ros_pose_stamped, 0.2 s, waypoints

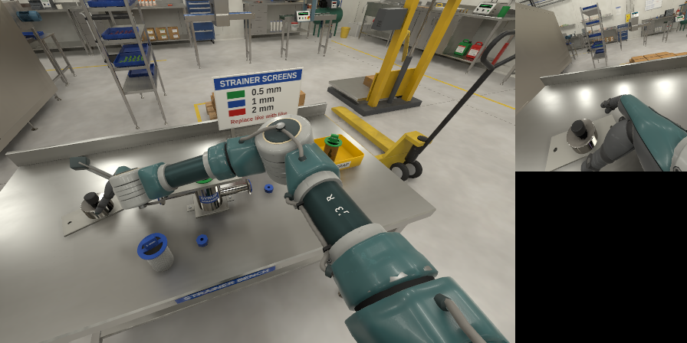R 635 244 75, 18 70 -69, 97 -25 0, 96, tips 15 -12 123, 24 106 124, 6 101 126, -10 41 66, -21 39 59. Base. Camera 134 -27 517, 70 -23 -68, -31 -95 0
pose: {position: {x: 0.6346, y: 0.2444, z: 0.0745}, orientation: {x: -0.725, y: -0.564, z: -0.312, w: 0.243}}
gripper: {position: 0.0960}
thumb: {thumb_x: 0.0153, thumb_y: -0.0119, thumb_z: 0.1231}
index: {index_x: 0.0237, index_y: 0.1063, index_z: 0.1241}
middle: {middle_x: 0.0063, middle_y: 0.1014, middle_z: 0.1261}
ring: {ring_x: -0.0101, ring_y: 0.0406, ring_z: 0.0662}
little: {little_x: -0.0213, little_y: 0.0386, little_z: 0.0593}
base: {forward: 0.0000, left: 0.0000, turn_left: 0.000}

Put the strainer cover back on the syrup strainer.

pose: {position: {x: 0.6346, y: 0.2442, z: 0.0745}, orientation: {x: -0.725, y: -0.564, z: -0.312, w: 0.243}}
thumb: {thumb_x: 0.0154, thumb_y: -0.0114, thumb_z: 0.1233}
index: {index_x: 0.0238, index_y: 0.1062, index_z: 0.1242}
middle: {middle_x: 0.0060, middle_y: 0.1061, middle_z: 0.1249}
ring: {ring_x: -0.0101, ring_y: 0.0408, ring_z: 0.0657}
little: {little_x: -0.0206, little_y: 0.0388, little_z: 0.0589}
base: {forward: 0.0001, left: -0.0001, turn_left: 0.000}
